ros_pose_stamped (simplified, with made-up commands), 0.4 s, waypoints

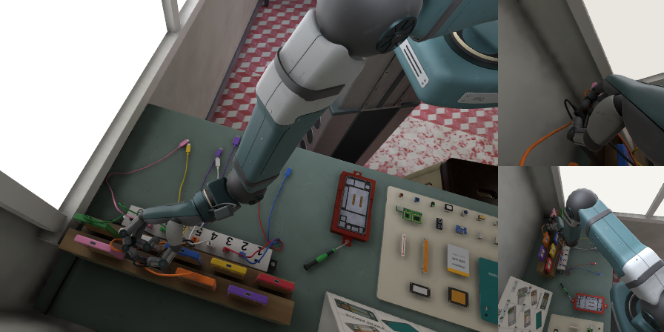R 293 -633 1011, 78 -54 -32, -56 -83 4, 8, tips 18 30 107, 18 64 108, 6 43 74. Base. Camera 414 -503 1599, -43 15 -89, 18 98 7
pose: {position: {x: 0.2933, y: -0.6329, z: 1.0111}, orientation: {x: 0.782, y: -0.226, z: 0.551, w: 0.184}}
gripper: {position: 0.0082}
thumb: {thumb_x: 0.0179, thumb_y: 0.0304, thumb_z: 0.1072}
index: {index_x: 0.0175, index_y: 0.0641, index_z: 0.1079}
middle: {middle_x: 0.0065, middle_y: 0.0431, middle_z: 0.0737}
base: {forward: 0.0000, left: 0.0000, turn_left: 0.000}

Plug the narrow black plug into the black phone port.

pose: {position: {x: 0.2809, y: -0.6260, z: 1.0129}, orientation: {x: 0.780, y: -0.233, z: 0.550, w: 0.189}}
gripper: {position: 0.0104}
thumb: {thumb_x: 0.0171, thumb_y: 0.0279, thumb_z: 0.1069}
index: {index_x: 0.0175, index_y: 0.0636, index_z: 0.1079}
middle: {middle_x: 0.0065, middle_y: 0.0433, middle_z: 0.0733}
